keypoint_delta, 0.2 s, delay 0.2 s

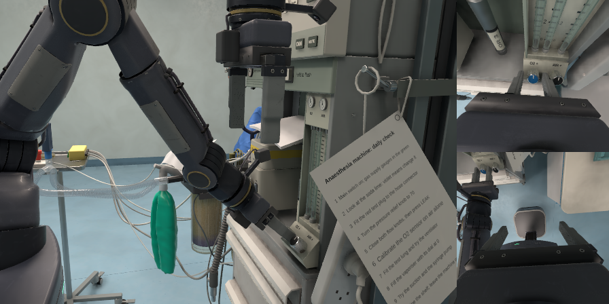R 31 59 440, 0 100 0, 29 0 -96, 110. L 120 305 662, 72 66 22, 29 1 -96, 38. Camera 360, 0 21 98, 100 -2 0

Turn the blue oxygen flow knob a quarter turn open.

R500500500 L500501500489500536511501463
